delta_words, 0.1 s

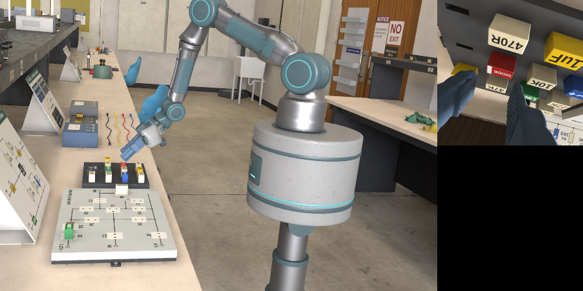R -298 514 1748, -65 75 -15, 22 0 -98, 44. Base. Camera 597, 2 24 97, 100 -9 0

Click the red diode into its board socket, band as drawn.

R down 2 B500500500
